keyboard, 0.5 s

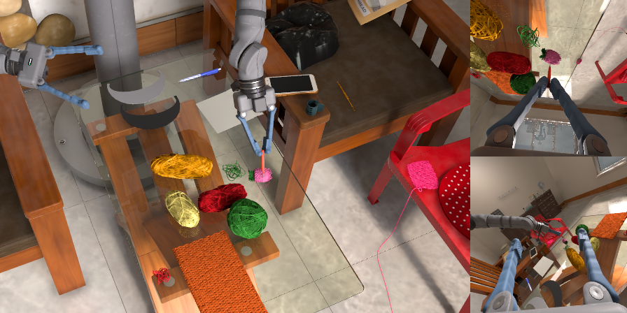R -295 1134 1091, 99 7 -15, -17 39 -91, 124. L 124 1348 1053, 18 84 -51, 94 0 34, 6. Camera 1465, 3 80 61, 100 -4 0

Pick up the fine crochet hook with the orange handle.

L> a2 w18 q1 x6
